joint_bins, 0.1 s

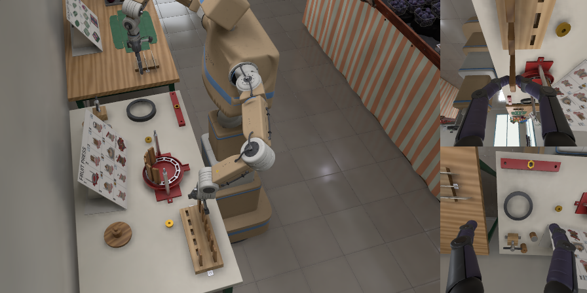R joints 119 45 -128 106 -68 14 57, 380 -349 314, 0 0 -100, 0 100 0, 126, tips 0 -74 146, 0 74 147. L joints 73 79 -107 94 -48 23 -74, 272 415 171, 1 -49 -87, 100 1 0, 4, tips 0 9 146, 0 -12 147. Torso joints 658. Base. Camera 456 1266 1537, -20 -61 -77, -96 29 1

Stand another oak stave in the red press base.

128 128 128 128 128 128 128 255 128 128 128 128 128 128 125 130 131 137 136 118 148 0 128 128 128 128 128 128 128 128 128 128
